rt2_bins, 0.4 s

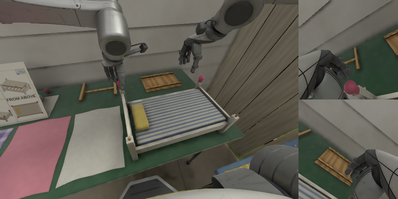R 511 -266 282, 0 0 -100, 100 7 0, 59, tips 12 13 134, 25 89 136, 7 89 136, -11 89 131. L 535 33 219, -5 1 -100, -93 -37 4, 55, tips 13 -15 134, 25 -86 136, 7 -86 136, -11 -87 131. Base. Head -12 46. Camera 133 -18 508, 68 -14 -72, -21 -98 0

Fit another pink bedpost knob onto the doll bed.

0 127 123 128 126 129 126 109 128 128 128 128 128 128 128 128 128 128 128 128 128 128 135 128 128 128 133 128 126 128 128 130 128 128 130 128 128 131 128 128 128 128 128 128
